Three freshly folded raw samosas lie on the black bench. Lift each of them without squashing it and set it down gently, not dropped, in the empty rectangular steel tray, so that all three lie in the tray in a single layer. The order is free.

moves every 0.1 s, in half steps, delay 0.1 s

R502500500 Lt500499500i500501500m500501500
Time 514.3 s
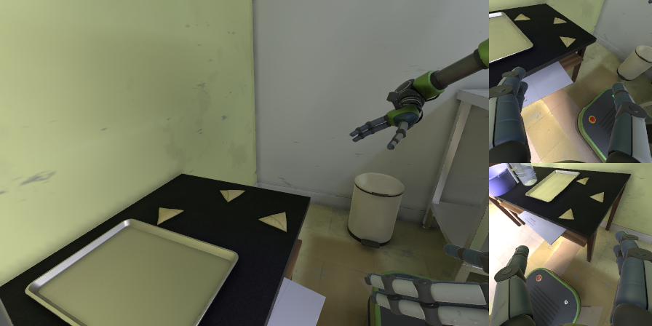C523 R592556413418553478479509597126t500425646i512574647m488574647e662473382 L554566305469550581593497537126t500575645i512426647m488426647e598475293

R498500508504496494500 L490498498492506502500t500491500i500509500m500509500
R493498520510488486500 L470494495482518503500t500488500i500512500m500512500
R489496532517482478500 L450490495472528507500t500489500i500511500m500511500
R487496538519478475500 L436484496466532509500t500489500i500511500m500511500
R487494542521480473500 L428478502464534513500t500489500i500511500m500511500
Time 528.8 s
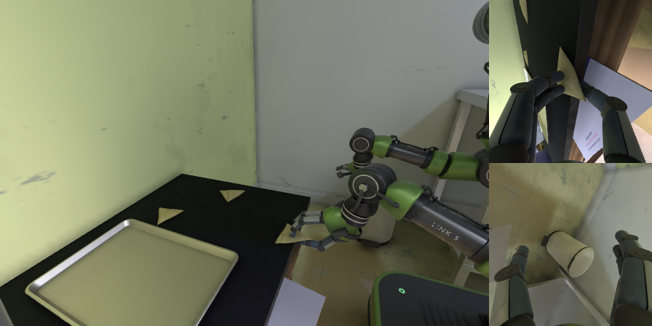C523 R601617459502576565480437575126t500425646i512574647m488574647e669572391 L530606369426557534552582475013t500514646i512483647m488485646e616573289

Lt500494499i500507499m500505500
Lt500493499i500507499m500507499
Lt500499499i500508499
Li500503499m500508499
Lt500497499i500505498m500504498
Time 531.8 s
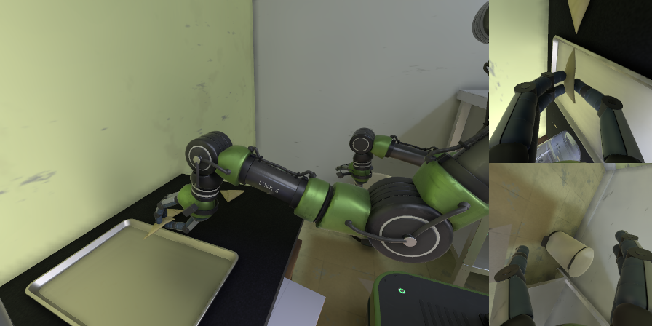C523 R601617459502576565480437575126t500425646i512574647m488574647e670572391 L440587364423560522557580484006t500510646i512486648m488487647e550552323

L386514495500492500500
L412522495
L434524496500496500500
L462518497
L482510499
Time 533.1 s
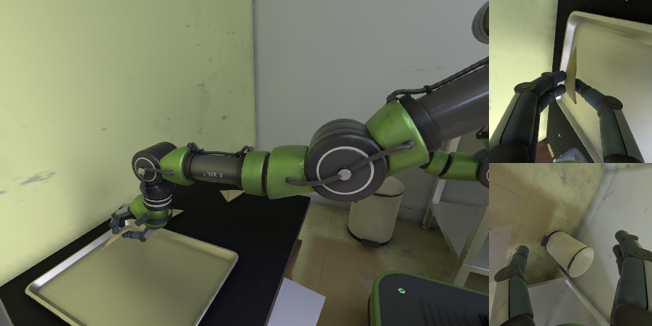C523 R601617459502576565480437575126t500425646i512574647m488574647e670572391 L419591363422560518558580486006t500510646i512486648m488487647e533533327

hold
L504510500
L504526498
L506538498
L506540496500498500500
L508534496
L508526498
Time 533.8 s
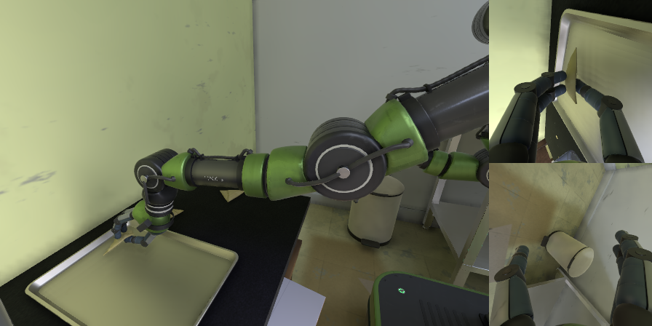C523 R601617459502576565480437575126t500425646i512574647m488574647e670572391 L419597363422560518558580486006t500510646i512486648m488487647e533533327

L506512498t500501499i500501499m500501499
L504502498t500507500i500497499m500496500
L502492498t500511499i500494499m500493499
L502488498t500510500m500493500
L504488500498500498500
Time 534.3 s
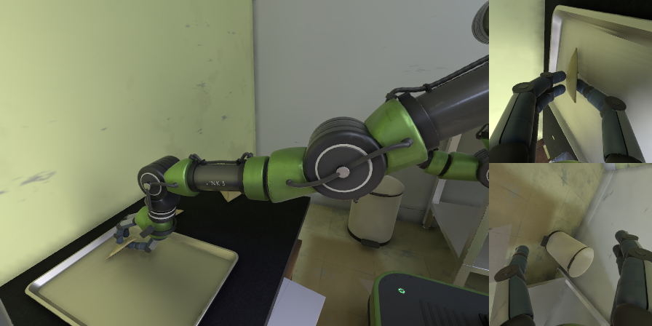C523 R601617459502576565480437575126t500425646i512574647m488574647e670572391 L420599363422560518558580487014t500515646i512484647m488484647e533533327

L506488498498500496500
L510490498498500494500m500499500
L516496496498500492500
L522502495498500490500
L528506493498500490500
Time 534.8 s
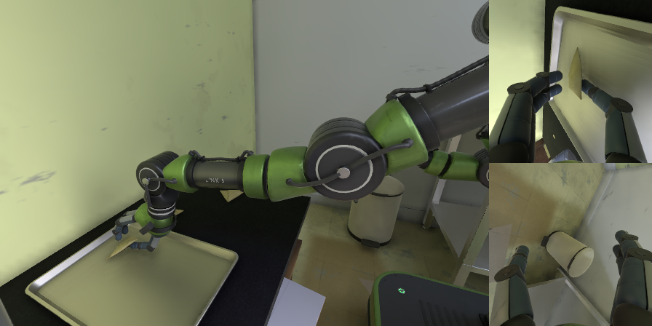C523 R601617459502576565480437575126t500425646i512574647m488574647e670572391 L421598363424562517561578486025t500522646i512480647m488480647e533533327

L530506493496500488500
L536508491496500486500
L540504491
L542500489
L534498491
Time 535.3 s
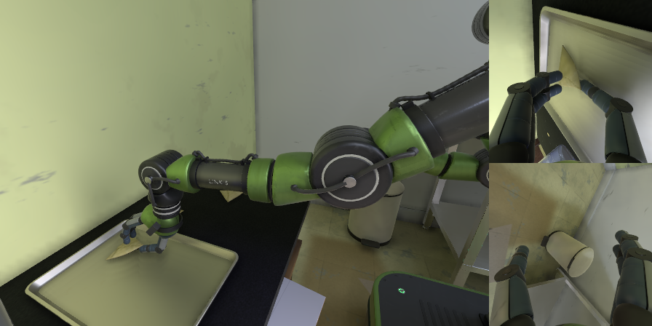C523 R601617459502576565480437575126t500425646i512574647m488574647e670572391 L428599361429569516567573484025t500522646i512480647m488480647e537539326

hold
hold
hold
hold
hold
hold
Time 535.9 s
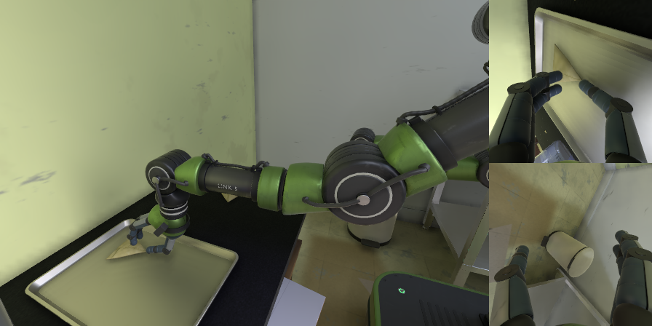C523 R601617459502576565480437575126t500425646i512574647m488574647e670572391 L431599360430569516567572484025t500522646i512480647m488480647e539542325

L500474500t500504500i500496500m500496500
L502446502i500495500m500495500
L512416514t500504500
L527402531500498502500
L552420560500496504500
L574448586502496506500
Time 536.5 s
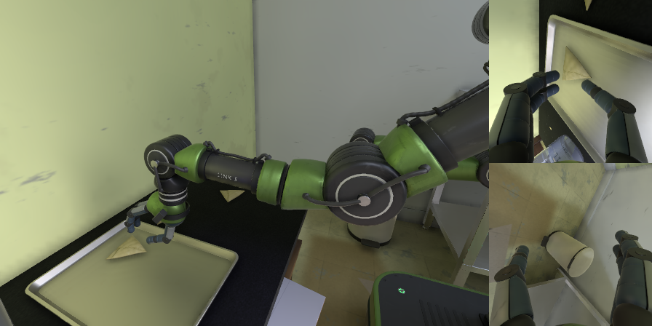C523 R601617459502576565480437575126t500425646i512574647m488574647e670572391 L433588363429569516567573485034t500526646i512475647m488475647e542544326

L591478607502494506500
L597492615502494506500
L599498617502494506500
L599498617502496508500
L599500617502496506500
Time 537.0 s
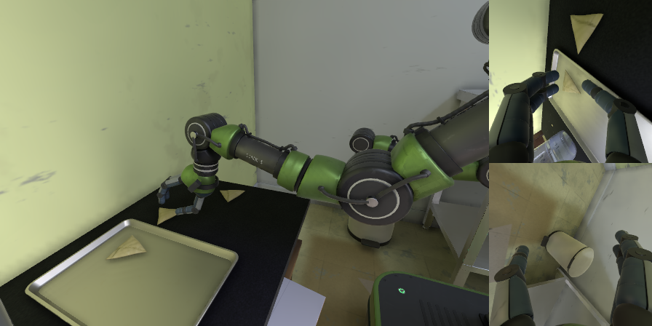C523 R601617459502576565480437575126t500425646i512574647m488574647e670572391 L450583383426566513565575488034t500526646i512475647m488475647e553550335

L601500617502496506500
L599500617502494506500
L599502615502494506500
L595514611502496506500
L591526605500496506500
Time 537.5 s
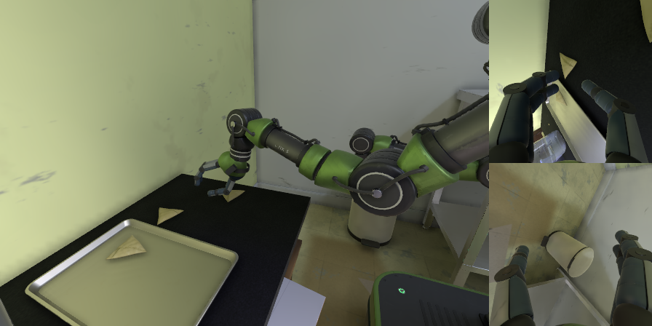C523 R601617459502576565480437575126t500425646i512574647m488574647e670572391 L467583404423563511562578490034t500526646i512475647m488475647e561552342

L577536588
L562538570502496504500
L539528543502498502500
L521516523
hold
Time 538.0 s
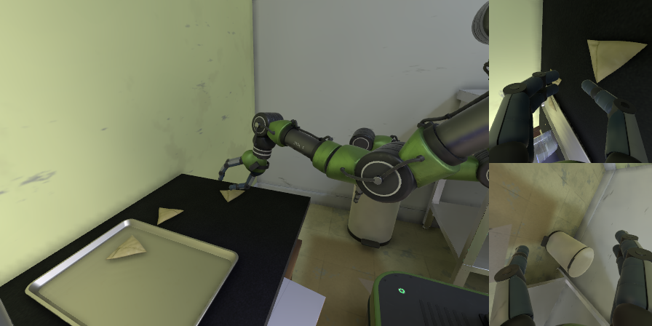C523 R601617459502576565480437575126t500425646i512574647m488574647e670572391 L481590421421560509560580492034t500526646i512475647m488475647e568551350

hold
hold
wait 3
L498500496
hold
hold
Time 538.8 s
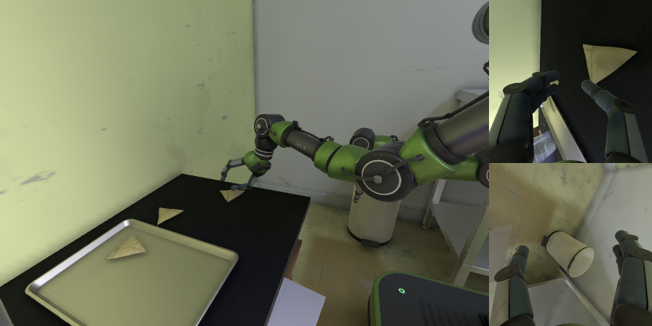C523 R601617459502576565480437575126t500425646i512574647m488574647e670572391 L482590422421560510560580492034t500526646i512475647m488475647e568551350

hold
hold
L494504512
L487512526
L479520537
L479530539
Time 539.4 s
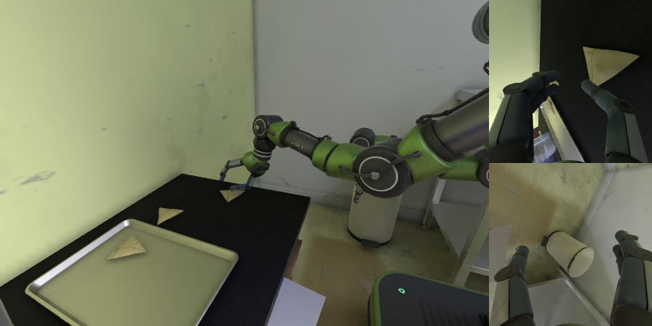C523 R601617459502576565480437575126t500425646i512574647m488574647e670572391 L480592425421560510560580492034t500526646i512475647m488475647e566548353

L483532532
L491530518
L502520500502504500500
L514512484500508500500
L527506469500514500500
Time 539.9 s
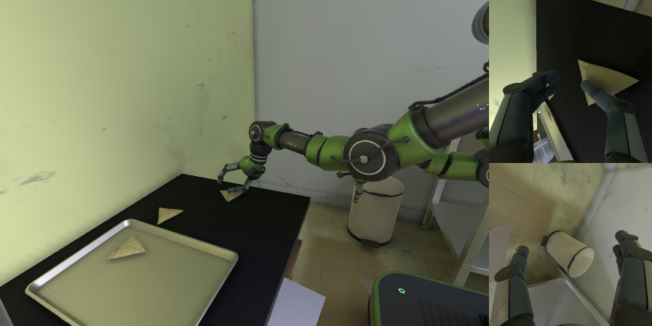C523 R601617459502576565480437575126t500425646i512574647m488574647e670572391 L478597429421560510560580492033t500525645i512475647m488475647e564543356

L539504453500520500500
L554502436500528498500t500504501
L566502420500534498500
L581502404498540498500t500505501
L589502395498544498500
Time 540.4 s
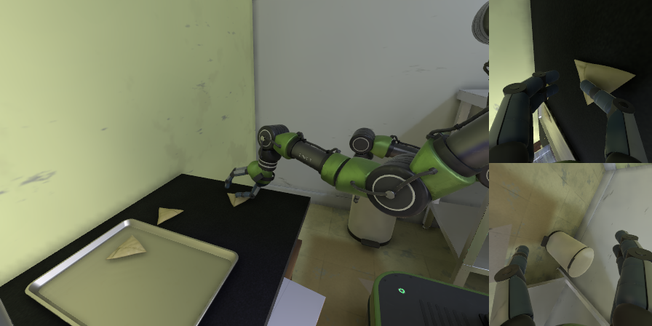C523 R601617459502576565480437575126t500425646i512574647m488574647e670572391 L488598418425561525558580481032t500524645i512475647m488475647e574559340

L595502387498548500500t500506501
L599502385498550500500
L601502383500550500500t500507501
L599502385498550500500
L597502389500548500500t500507501
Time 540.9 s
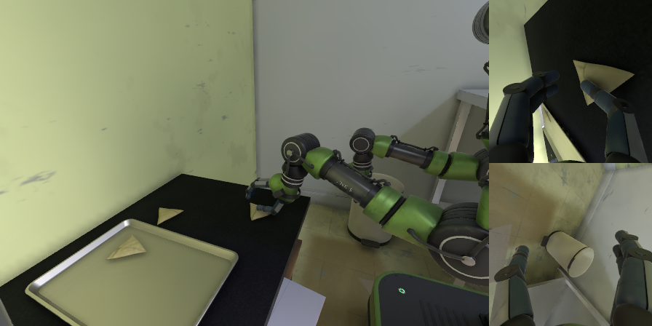C523 R601617459502576565480437575126t500425646i512574647m488574647e670572391 L507598397437561548549579463033t500524645i512475647m488475647e591572317

L591502397498546500500t500507501
L581502408500540500500t500507501
L570502422498534498500
L556502438498526498500t500507501
L543502453498520500500
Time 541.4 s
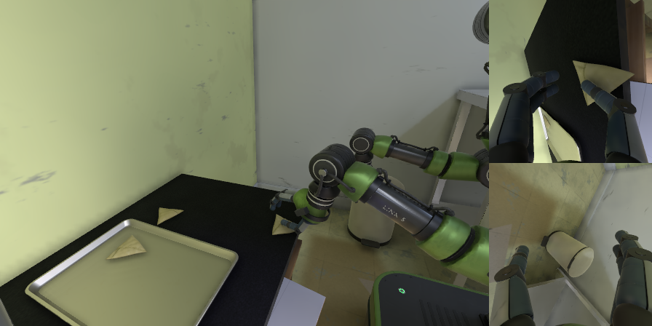C523 R601617459502576565480437575126t500425646i512574647m488574647e669572391 L522598381451561562538579452033t500525645i512475647m488475647e606574302

L529502469500512500500t500508501
L517502482500508500500
hold
hold
hold
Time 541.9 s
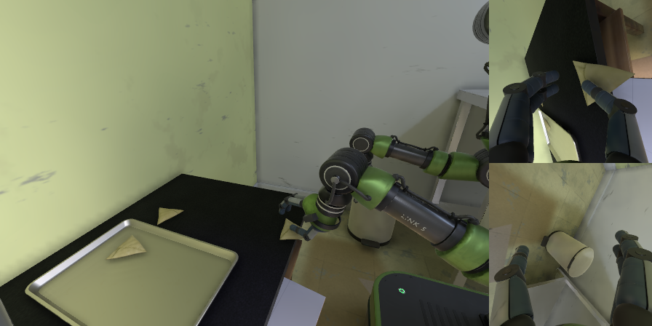C523 R601617459502576565480437575126t500425646i512574647m488574647e669572391 L525598377455561565534579450034t500526645i512475647m488475647e609574299

hold
L502492498
L502480496t500508502
L510474494500496500500
L520474489500490500500
L538484485502480502500t500501500
L551490479502472502500t500495499
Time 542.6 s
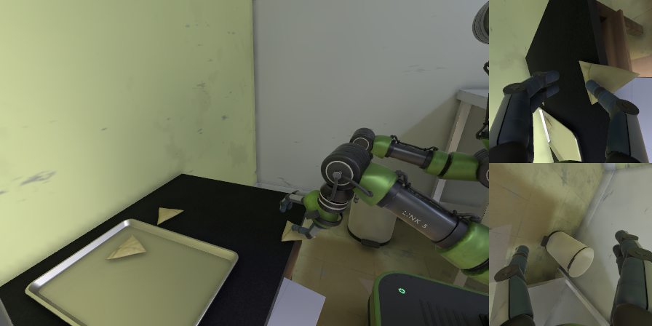C523 R601617459502576565480437575126t500425646i512574647m488574647e669572391 L526595376454561564536579450041t500533647i512475647m488475647e609574299

L565498474502462502500t500493499
L569504472504458504500
L561520476504454504500
L549538481504454504500
L528554489504454504500
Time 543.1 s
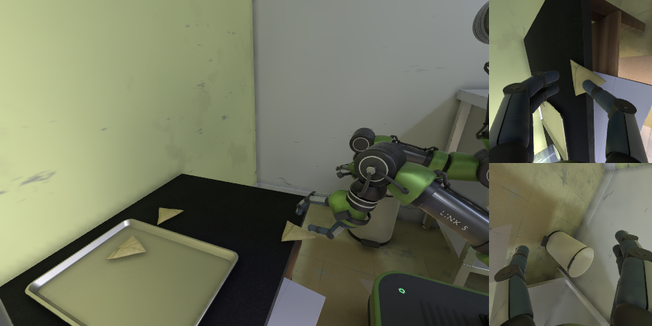C523 R601617459502576565480437575126t500425646i512574647m488574647e669572391 L538595371437559550546581462035t500527646i512475647m488475647e618572286

L512564498504456504500
L488556508504468502500
L467538517
L455520521502492500500
L457508519t500494500i500504500m500505500
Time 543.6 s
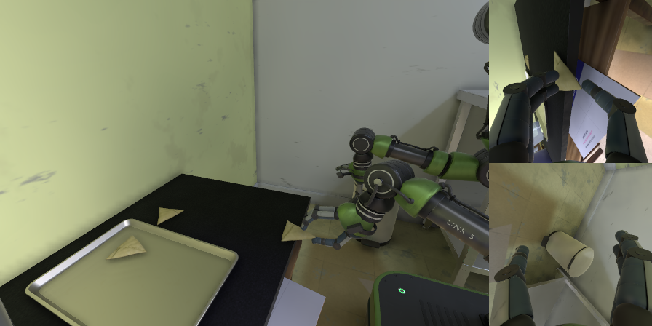C523 R601617459502576565480437575126t500425646i512574647m488574647e669572391 L538605371426557536551582475034t500526646i512475647m488475647e617572285

L470504515i500505500
Lt500494500i500505500m500506500
Lt500494500i500505500m500506500
L498498500t500494500i500505500m500506500
L500496498t500494500i500505500m500506500
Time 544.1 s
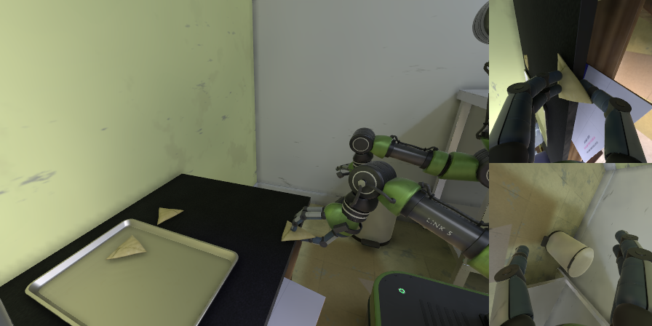C523 R601617459502576565480437575126t500425646i512574647m488574647e669572391 L532606374426557535552582476021t500518646i512481647m488481647e614573290

L500494498t500494500i500505500m500507500
Lt500493499i500506500m500507499
Lt500493499i500506500m500508499
Lt500497499i500507499m500509498
Li500508499m500504499
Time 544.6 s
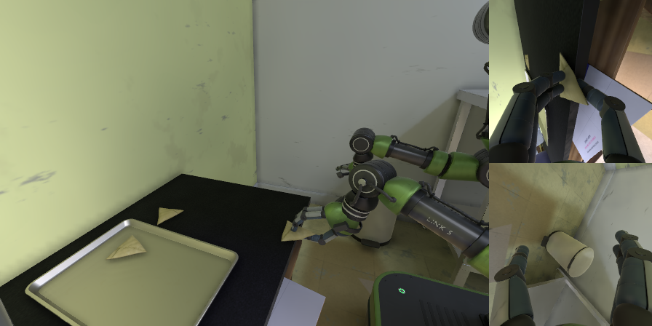C523 R601617459502576565480437575126t500425646i512574647m488574647e669572391 L532605374426557535552582476012t500513647i512484648m488484648e614573290

Li500509498m500503498
Li500506499
Lt500496498i500504498m500506498
L500496500
L500490500
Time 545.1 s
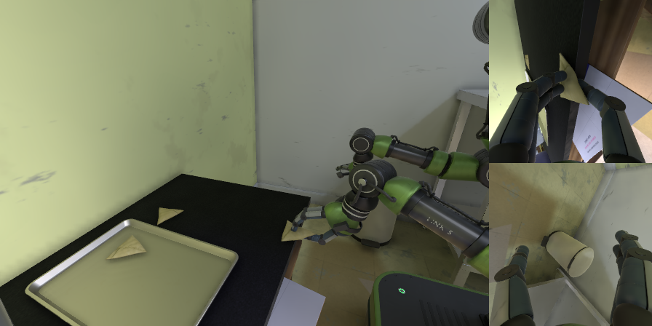C523 R601617459502576565480437575126t500425646i512574647m488574647e669572391 L532605374426557535552582476012t500514646i512486648m488484648e614573290

L500480500t500496499
L500470498
L492458496
L480448493
L464436489500498500500
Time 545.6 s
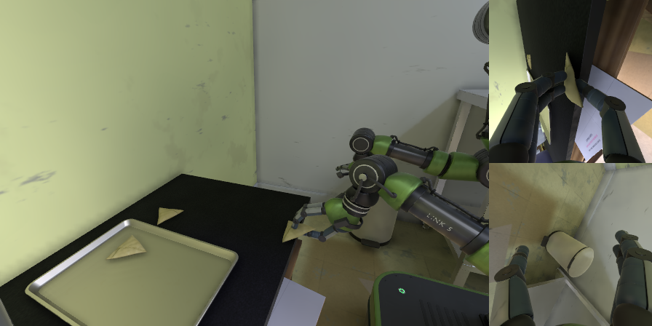C523 R601617459502576565480437575126t500425646i512574647m488574647e669572391 L532602374426557535552582476010t500513646i512486648m488486648e614573291

L448426484500494500500
L425428476498488500500
L403438467498484500500
L385460461498480500500
L377478458500480498500
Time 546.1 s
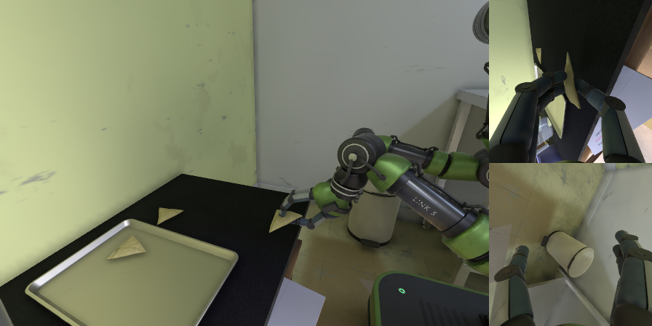C523 R601617459502576565480437575126t500425646i512574647m488574647e669572391 L521589370424557531553582478010t500513646i512486648m488486647e609574299

L371490456500478498500
L369494456500478498500
L369496456500478500500
L369496456500478500500
L369496454498478500500
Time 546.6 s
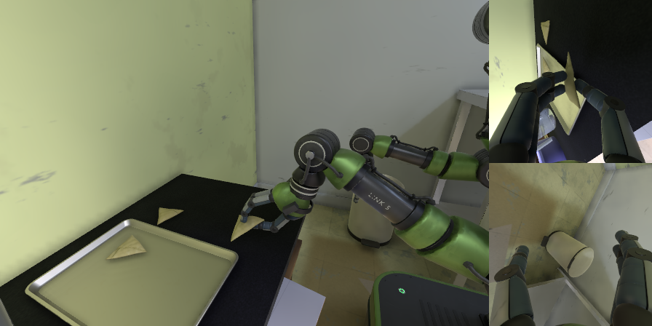C523 R601617459502576565480437575126t500425646i512574647m488574647e670572391 L493586361421559520557581486010t500513646i512486648m488486647e592573310

L369496454498480500500
L371498456498480498500
L375502458500480498500
L385508461500480500500
L399516465500482500500
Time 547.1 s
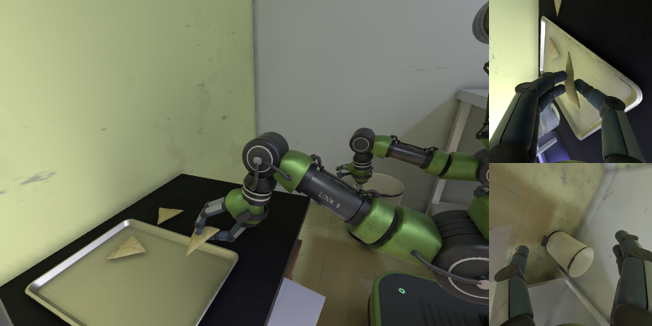C523 R601617459502576565480437575126t500425646i512574647m488574647e670572391 L470587353420560509559580493010t500513646i512486648m488486647e577569315

L421522472500486500500
L441524478500490500500
L464518487500494500500
hold
hold
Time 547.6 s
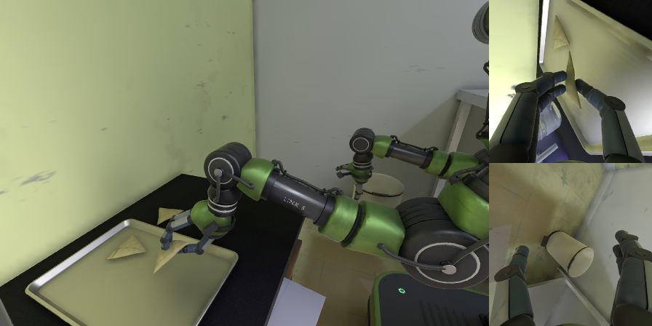C523 R601617459502576565480437575126t500425646i512574647m488574647e670572391 L453591348420560502560580499010t500513646i512486648m488486647e566564317

hold
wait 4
L502498502
hold
hold
hold
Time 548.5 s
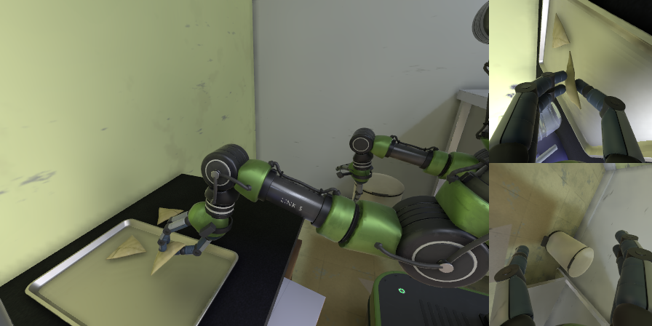C523 R601617459502576565480437575126t500425646i512574647m488574647e670572391 L453591348420560501560580499009t500513646i512486648m488486647e566564317

hold
L502514500
L502528500
L504540498
L506540498
L506534498
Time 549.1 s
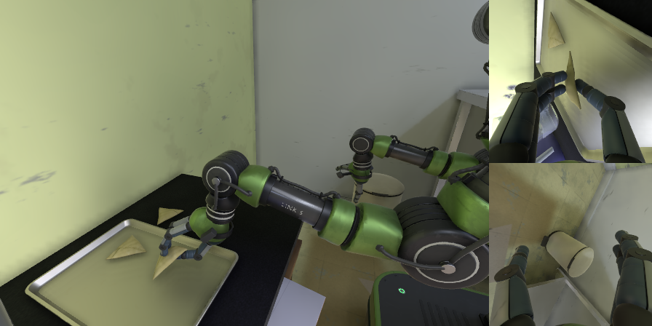C523 R601617459502576565480437575126t500425646i512574647m488574647e670572391 L453596348420560501560580499009t500513646i512486648m488486647e567564316

L506526500m500503499
Lt500500499i500501499m500501499
L504502500t500505499i500497499m500496499
L502494498t500508499i500494499m500494499
L502490498t500508500i500493500m500493500
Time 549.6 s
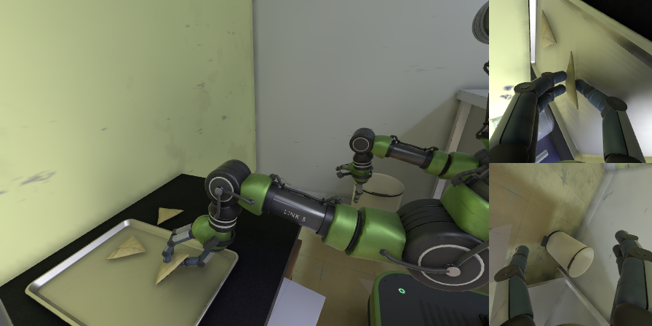C523 R601617459502576565480437575126t500425646i512574647m488574647e670572391 L454600348420560501560580499013t500515645i512486647m488485647e568565316

L502488498500500498500t500505500i500495500
L504488500500500496500m500498500
L510490500500500494500
L516496500500500492500
L522502499500500490500
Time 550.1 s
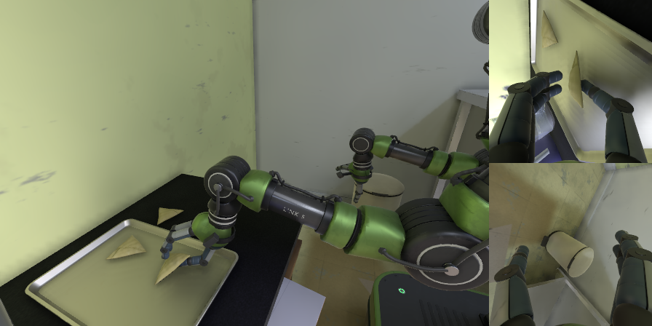C523 R601617459502576565480437575126t500425646i512574647m488574647e670572391 L455598348422562501562578499025t500522645i512480647m488480647e567564316

L526506499500500488500
L532508499500500486500
L536508499500500486500
L540506499
L542502499
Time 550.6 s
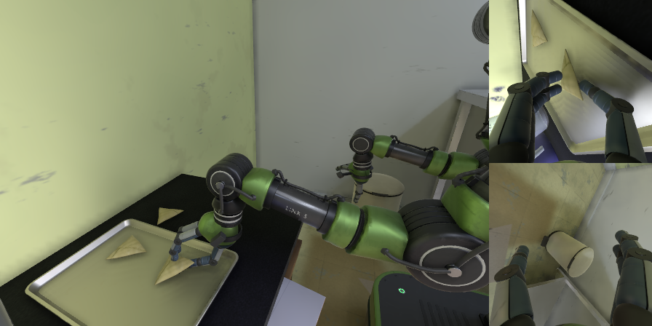C523 R601617459502576565480437575126t500425646i512574647m488574647e670572391 L461600348427568502568573499025t500522645i512480647m488480647e569565316

L532500499
L520496499
hold
hold
hold
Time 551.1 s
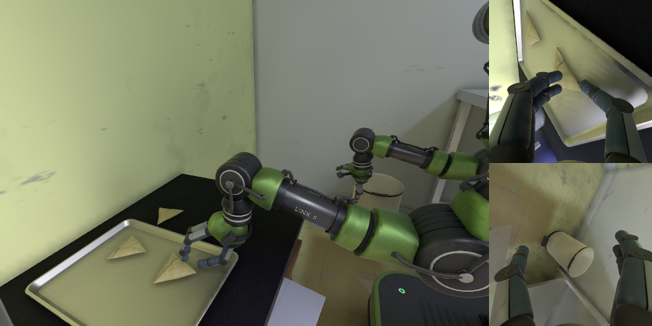C523 R601617459502576565480437575126t500425646i512574647m488574647e670572391 L465600348428569502569572499025t500522645i512480647m488480647e572566315

L502476500t500504500i500495500m500495500
L500454502502496500500
L496434508512486502500i500496500
L491428518522476505500
L485440536528470509500
L476454553532466509500
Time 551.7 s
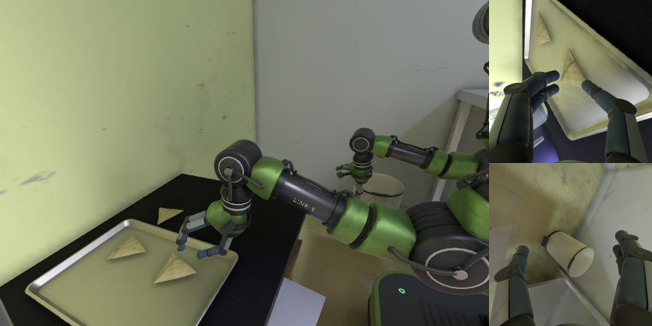C523 R601617459502576565480437575126t500425646i512574647m488574647e670572391 L464590349427568500568573509034t500526645i512475647m488475647e569565316

L470474565534466511500
L466486573534464509500
L466494575534464511500
L466496577534464511500
L466498577534466511500
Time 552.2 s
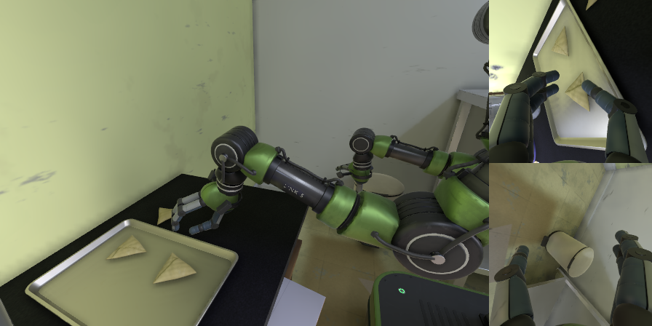C523 R601617459502576565480437575126t500425646i512574647m488574647e670572391 L458586362423563496557572540034t500526645i512475647m488475647e565562321

L466498575534466511500
L464500575534466509500
L466500575536466511500
L466504577536466511500
L466508575534466511500
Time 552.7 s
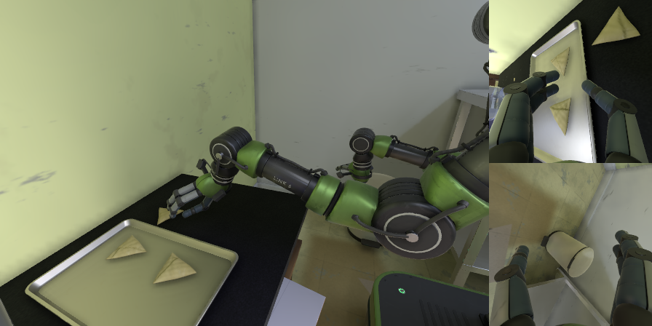C523 R601617459502576565480437575126t500425646i512574647m488574647e670572391 L451586375420560492541564565034t500526645i512475647m488475647e562559326

L466516573534466511500
L466524571534466511500
L468530565534466511500
L472534557530470509500
L483526540522478507500
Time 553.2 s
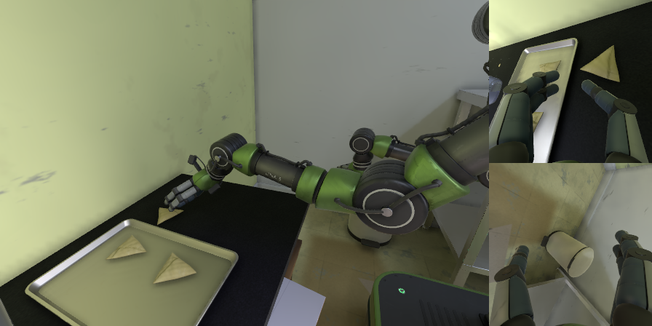C523 R601617459502576565480437575126t500425646i512574647m488574647e670572391 L444589389419556485519549585034t500526645i512475647m488475647e558554334

L491514522
hold
hold
hold
hold
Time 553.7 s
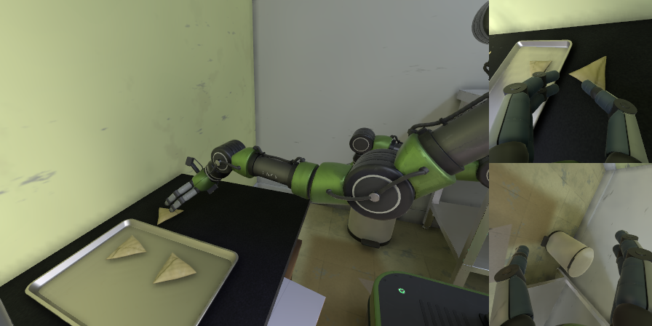C523 R601617459502576565480437575126t500425646i512574647m488574647e670572391 L442593395419556483509541591034t500526645i512475647m488475647e556550338

L482504503
L462512509
L442520512
L438526514
L452530511
L472532505
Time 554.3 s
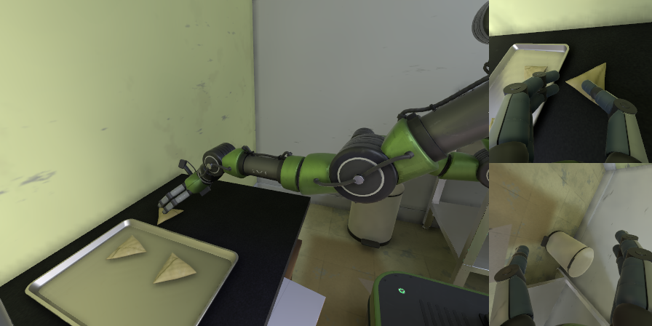C523 R601617459502576565480437575126t500425646i512574647m488574647e670572391 L433596397419556482509542590034t500526645i512475647m488475647e545538343

L496524498
L516514488
L539506481
L559504472
L579504462
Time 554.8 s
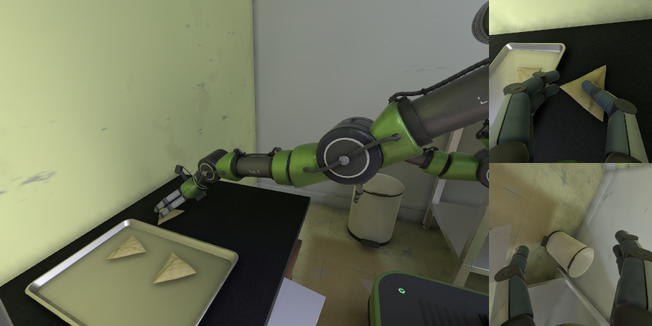C523 R601617459502576565480437575126t500425646i512574647m488574647e670572391 L433600396419555483509541591033t500525645i512475647m488475647e545538343

L597502453500502500500t500501501
L616502441498512500500t500502501
L628502434498522500500
L636502430498532500500
L638502428498536500500
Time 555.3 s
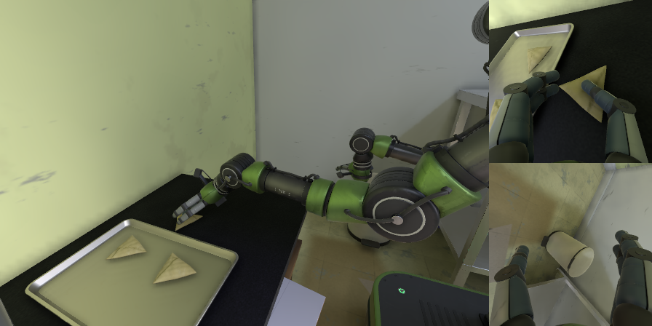C523 R601617459502576565480437575126t500425646i512574647m488574647e670572391 L450600388418555487513541590033t500525646i512475647m488475647e565559330

L638502428498540500500t500502500
L638502428498540500500
L638502430498542500500
L640502430498540498500t500503501
L640502430498542498500
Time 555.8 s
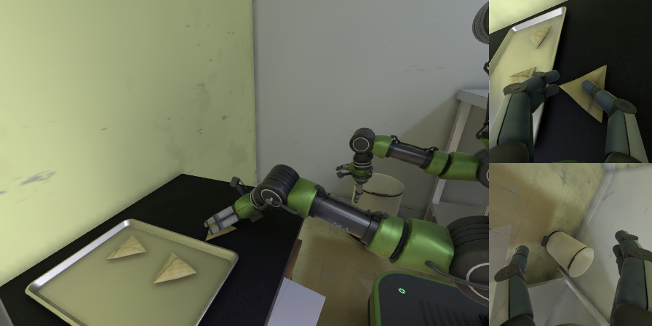C523 R601617459502576565480437575126t500425646i512574647m488574647e670572391 L479600374417555510538541583033t500525645i512475647m488475647e594573308

L638502432498540498500
L634504434500540500500
L628504440500538500500
L614502445500534500500t500503500
L599502455498530500500
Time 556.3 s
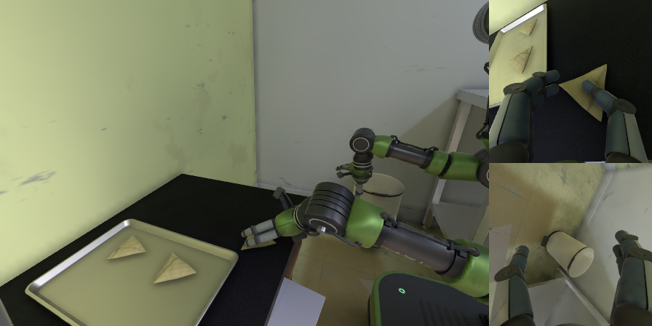C523 R601617459502576565480437575126t500425646i512574647m488574647e670572391 L502600363422555529556541572033t500525646i512475647m488475647e613574298

L579502464498524500500
L561502472498518500500
L539502483
Lt500504501
L510502496
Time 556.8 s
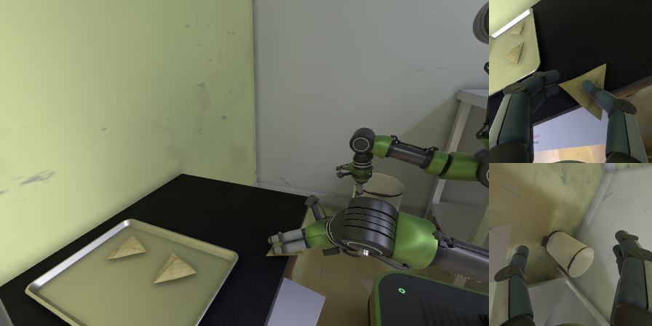C523 R601617459502576565480437575126t500425646i512574647m488574647e669572391 L516600357427555541566542562034t500526645i512475647m488475647e626572294

hold
hold
L504490498
L504480498498502500500
L510474496494506502500
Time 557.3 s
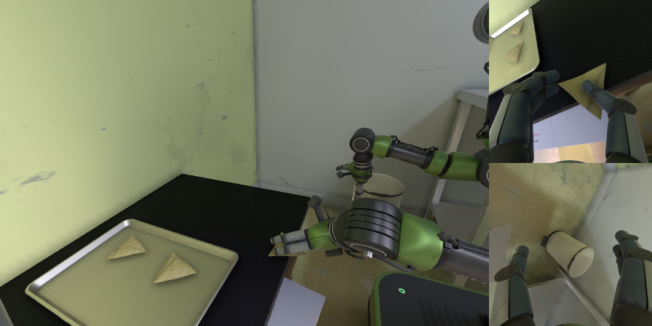C523 R601617459502576565480437575126t500425646i512574647m488574647e669572391 L517600356428555541567542562035t500527646i512475647m488475647e626572294

L514474496488508506500
L522478497478514511500t500498500
L526486495470520515500
L528490495463524517500t500497499
L528492495461526519500
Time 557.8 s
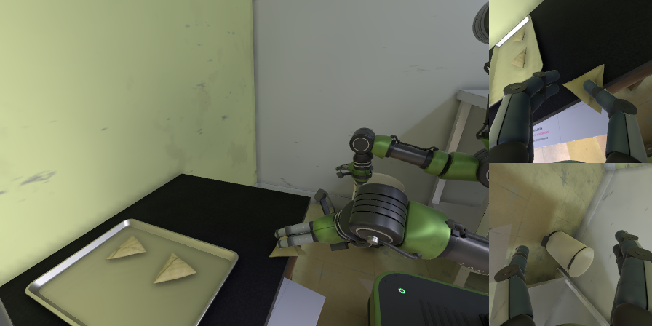C523 R601617459502576565480437575126t500425646i512574647m488574647e669572391 L520596355428556540569552550035t500527646i512475647m488475647e627571292

L528494497461526519500
L528494497461526519500
L530496497461526519500
L530496497461526519500
L528496497461524519500
